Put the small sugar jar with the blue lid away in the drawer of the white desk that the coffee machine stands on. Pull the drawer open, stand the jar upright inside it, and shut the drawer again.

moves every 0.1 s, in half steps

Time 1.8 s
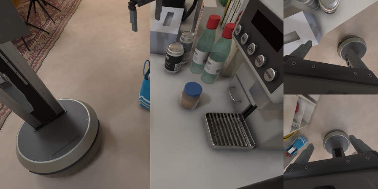C551 R433566281500600500428500431110e375463275 L504574391500600500428500430110e479483444

hold
R500498500
R500490500e500490500 L500502500e504496500
R498480500e500480500 Le508492498
R498472500e500472500 Le510486498
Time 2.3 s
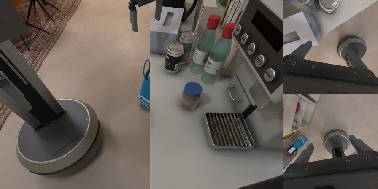C551 R433564281500600500428500431110e374461275 L504574391500600500428500430110e480482443

R500468500e500466500 Le512484498
R500464500e502462500 L498500500e514484498
R500464500e500462498 Le514484498
R500466500e500466498 Le510484496
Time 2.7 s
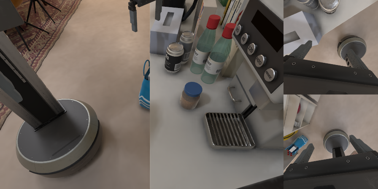C551 R433557281500600500428500431110e375454275 L504574391500600500428500430110e483479443

R500470500e500472500 L500498500e508484496
R498478500e500478500 Le506490498
R498488500
hold
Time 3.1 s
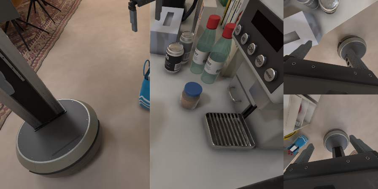C551 R432552281500600500428500431110e375449275 L504574391500600500428500430110e484477442

hold
hold
hold
hold
L498500498496504498500
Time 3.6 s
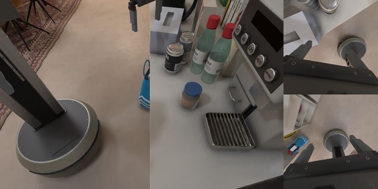C551 R433552281500600500428500431110e374449275 L504574391500600500428500431110e484477442

L496502494490512494500
L494504488484522488500e489544548
L494506478478530484500e487566560
L491506462474536481500e487584560
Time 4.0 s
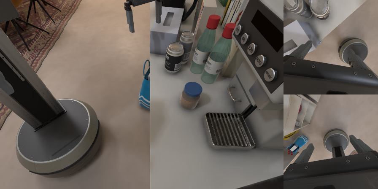C551 R432552281500600500428500431110e374449275 L503575388508599486417499444110e482485451

L487504446471540475500e489598550
L487498432471542471500e493606538
L486492426473542471500e498604522
Re498500502 L486486426475538471500e502594506
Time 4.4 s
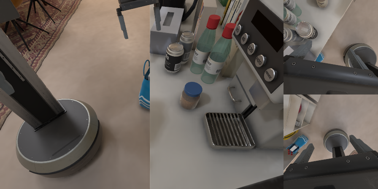C551 R432552281500600500428500431110e374449275 L500575374519591463405509471110e480506459

L487484434479530474500e504576496
L491486452486520480500e504556492
L493490472492512488500e502532496
L498496490e500510498
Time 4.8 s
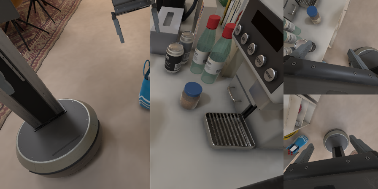C551 R433552281500600500428500431110e374449276 L499572365525584452403519483110e481518458

hold
hold
hold
hold
L500502498
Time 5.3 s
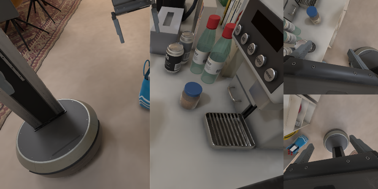C551 R433552281500600500428500431110e375449275 L499572365525584452403518483110e481518458

L504508490498500496500
L510516480494502492500
L513526470492502488500
L517536460492502482500e504566482
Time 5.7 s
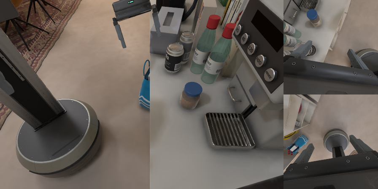C551 R432552281500600500428500431110e375448275 L500576362528581449404523483110e481525457

L519544450492502478500e501584472
L515554442491500474500e495600464
L511560438493498472500e487610454
L503564436499496472500e483616444
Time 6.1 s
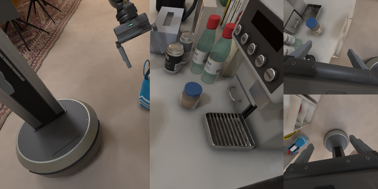C551 R433552281500600500428500431110e374449276 L504587350541572445409538482110e480545450

L493564436505496472500e475618433
L479564436509494472500e468616425
L465564439515494474500e462612417
L455558441522496478500e458600411
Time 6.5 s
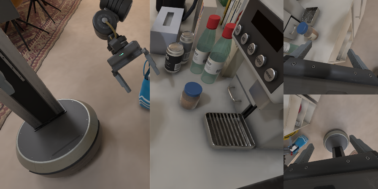C551 R433552281500600500428500431110e374449276 L500600337557566451419556483110e474569434

L447548447524496481500e454586413
L441540453526498483500e452574417
L439530461526498485500e454562421
L443520467524500489500e458548431
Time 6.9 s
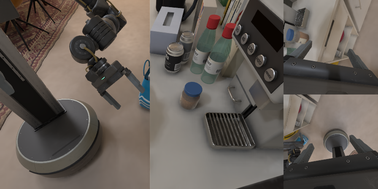C551 R432552281500600500428500431110e374449276 L488609327565567464427568493110e465585416

L451514475520500492500e467534445
R500500500 L462510483516500494500e475524459
L476504491510500496500
hold
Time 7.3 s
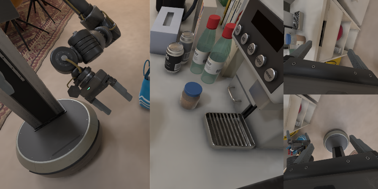C551 R433552281500600500428500431110e374449276 L480611323569567472430572501110e459591407

L498500498
hold
hold
L506508496500500496500
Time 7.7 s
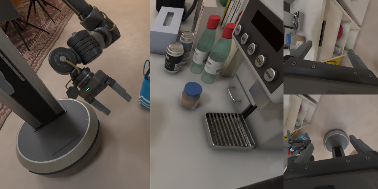C551 R433552281500600500428500431110e374449276 L480611323569567472430572501110e459591406

L514520492502500492500
L524536485502498484500
L532550481502498478500
L542556479501498472500
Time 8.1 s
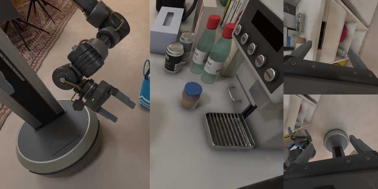C551 R433552281500600500428500431110e374449276 L486619319578557473441581502110e471582398

L542560477501496472500e550436399
L540562477501496472500e530442391
L540560481501496474500e508456392
L538552483501498476500
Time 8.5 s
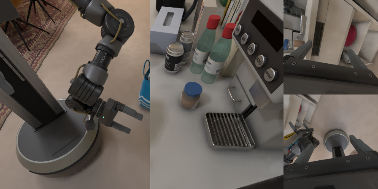C551 R433552281500600500428500431110e374449276 L495632315589540476459591500110e478569375

L534544485502498478500
L532532487
L530522489502500496500
L530516491
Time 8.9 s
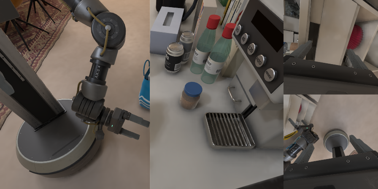C551 R433552281500600500428500431110e375449276 L502638312592532476468595501110e475565361

L530514491
L532512493
L532512491
L534512493
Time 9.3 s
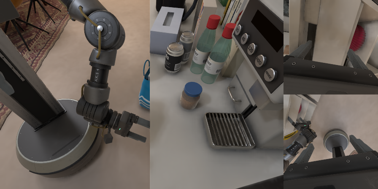C551 R433552281500600500428500431110e375449275 L509641310592532476468595501110e474561354

L532510491
L528510493
L524508493
L514504496
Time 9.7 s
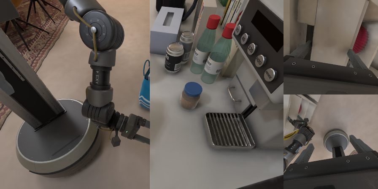C551 R433552281500600500428500431110e375449275 L514642308592532476467595501110e473559350

hold
hold
hold
L494508500500500504500
L488514500500500506500
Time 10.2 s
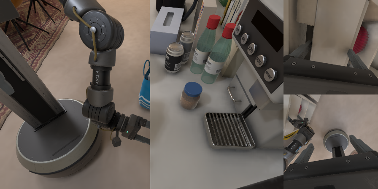C551 R433552281500600500428500431110e375449275 L514643308591533476466594501110e473558350

L482516500500500508500
L474522503500500510500
L464522503502500512500
L452522503502502514500
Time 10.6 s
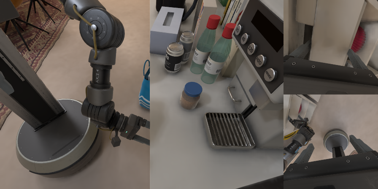C551 R432552281500600500428500431110e375449275 L513643308590536477463593501110e474558351

L446522503500502516500e500506504
L444520503500502520500
L434518503501504526500
L422516504499508532500
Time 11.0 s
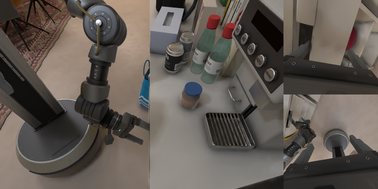C551 R432552281500600500428500431110e375449275 L505643308586545476453588501110e476556353

L406512504497510536500
L398508504495510536500
L392506504493510536500e512496518
L390502504493510538500e510494512
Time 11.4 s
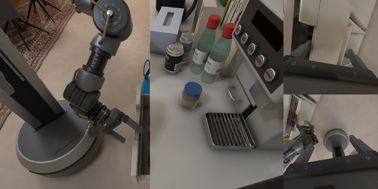C551 R433552281500600500428500431110e375449275 L488641309572561468436577501110e481554358

L386500505493510540500e512492512
L386498503491508542500e512490514
L384496503491508542500e510490510
L384494505491508542500e510486506
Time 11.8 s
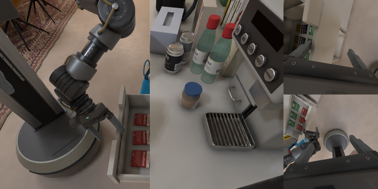C551 R433552281500600500428500431110e375449275 L468639309553575460418558501110e483552361

L388494504491508540500
L398494504493508538500
L420498504495506530500
L444500503496504522500
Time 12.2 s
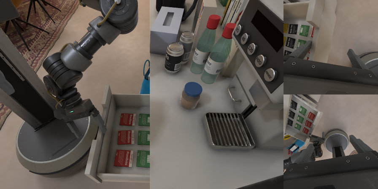C551 R433552281500600500428500431110e375449275 L451637309534582453408539502110e485549362

L464504503
hold
hold
hold
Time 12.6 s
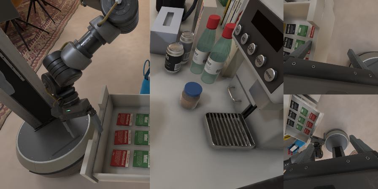C551 R433552281500600500428500431110e375449275 L448636309531582452407536502110e485549363

L492498502e504490498
L502486502e510480502
L514462502504502506500e516466504
L530438501504500504476e522450506
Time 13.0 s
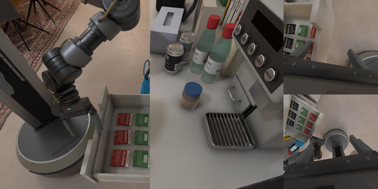C551 R432552281500600500428500431110e374449276 L449633309528584453406534503110e487546363

L550428505506500506500e532430521
L568428508508500506500
L582434514510500506500
L588442518510500504500
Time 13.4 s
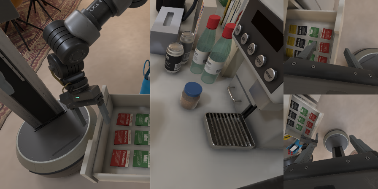C551 R433552281500600500428500431110e374449276 L463618311525587458405530505086e495531371

L590446518508500504500
L590446518508500504500
L592444518508500506500
L592444518508500506500e513444564
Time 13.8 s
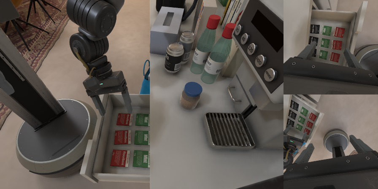C551 R433552281500600500428500431110e374449276 L482606315522590463404526507086e500519387

L590446518508500504500e507446550
L590446518508500504500
L592448520508500504500
L594452520510500504500
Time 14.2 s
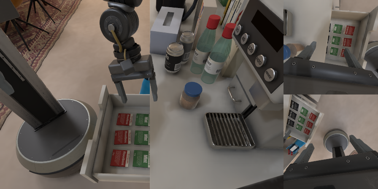C551 R433552281500600500428500431110e375449275 L501595319519593468403522508086e501509397

L597460522512500508500
L599470522516500510500
L601488524524500511500
L601500526530500515500e492480418
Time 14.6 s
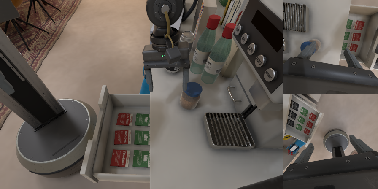C551 R433552281500600500428500431110e375449275 L522589324511597480402514511086e501504395

L595506524530500517500
L584506520526502513500
L560508517520502510500
L536504509512500504500
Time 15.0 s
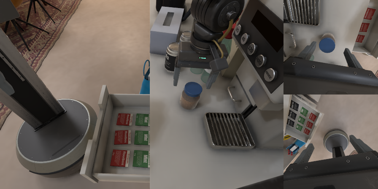C551 R433552281500600500428500431110e375449276 L539590329500600498401500513086e497504373

L518500504
hold
hold
hold
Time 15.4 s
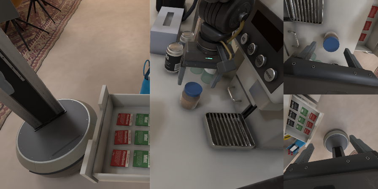C551 R433552281500600500428500431110e375449276 L541590329500600500401500513086e496505368

L500502500
hold
hold
L498508500
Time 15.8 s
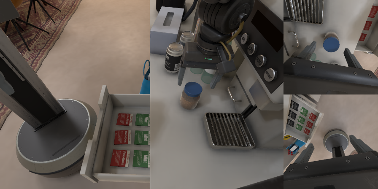C551 R433552281500600500428500431110e375449275 L541590329500600500401500513086e496505368

L498522500
L498538500
L498548498
L498554498
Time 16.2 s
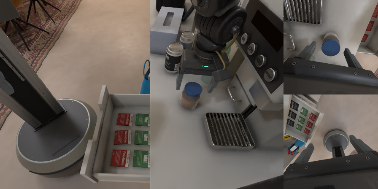C551 R433552281500600500428500431110e375449275 L541598329500600500401500513086e496510368

L498550500
L498540500500500500500e496524494
L500528500e498514492
L500514500
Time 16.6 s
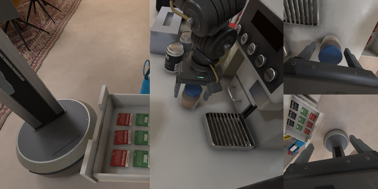C551 R433552281500600500428500431110e375449275 L540606329500600500401500513086e495515366

hold
hold
L500500500500500500460
L500500500
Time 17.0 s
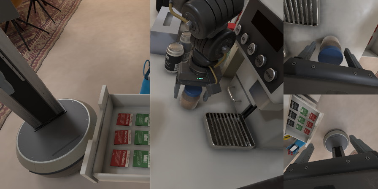C551 R433552281500600500428500431110e374449276 L540607329500600500401500513086e495515366

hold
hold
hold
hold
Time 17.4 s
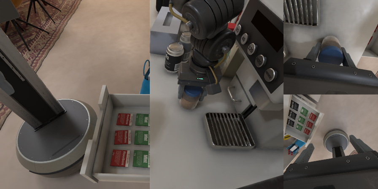C551 R433552281500600500428500431110e374449276 L540607329500600500401500513060e495516366

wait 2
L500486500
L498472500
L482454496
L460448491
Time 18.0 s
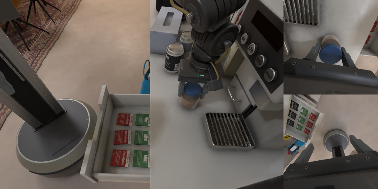C551 R433552281500600500428500431110e374449276 L539602329500600500401500513061e496512368

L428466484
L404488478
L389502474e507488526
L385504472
